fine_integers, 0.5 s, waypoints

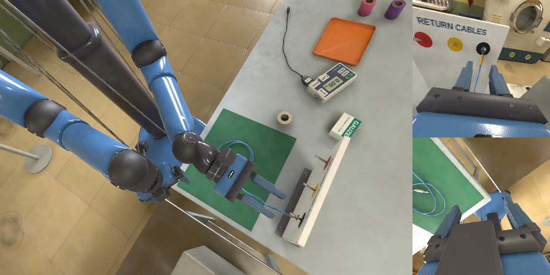R 529 49 121, 0 0 -100, 0 -100 0, 94. L 716 258 217, 88 42 -20, 43 -90 0, 36. Camera 742 203 730, -43 2 -90, 48 85 -21
52927,4893,12142,31415,-2,-3,9400,71555,25797,21722,-21854,-4882,-17796,3644

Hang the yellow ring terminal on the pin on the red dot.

52936,4908,12135,31415,-1,-3,9400,75422,27625,21392,-22042,-4931,-17615,1944
